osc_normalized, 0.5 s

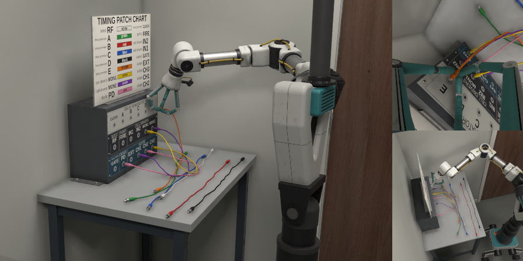R 750 -361 182, 44 -5 -90, -41 87 -25, 6, tips 0 -13 168, 6 4 164, -5 6 165. Base. Camera -415 1269 656, 50 -83 -26, -85 -52 2

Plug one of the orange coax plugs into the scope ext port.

[0.007, 0.027, 0.001, -0.017, -0.104, 0.085, 1.00, 0.000, 0.003, -0.007, 0.006, 0.002, 0.005, -0.008, -0.002, 0.004, 0.000, -0.001, -0.001]
